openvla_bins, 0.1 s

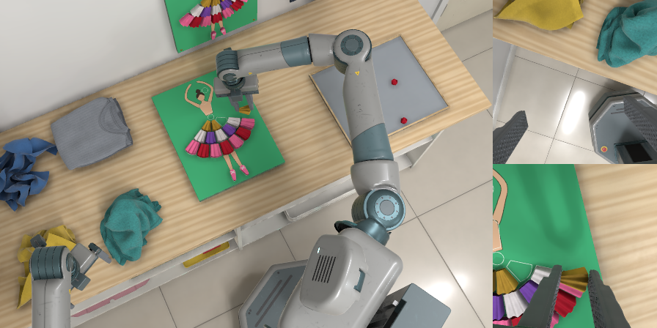R -7 -187 1761, 16 34 93, 99 -8 -14, 36. L -396 293 1361, 1 34 94, 59 -76 27, 128. Base. Camera 2479, -1 -34 -94

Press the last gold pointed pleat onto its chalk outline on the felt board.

113 132 131 129 134 146 60 128 128 128 128 128 128 255 128 128 128
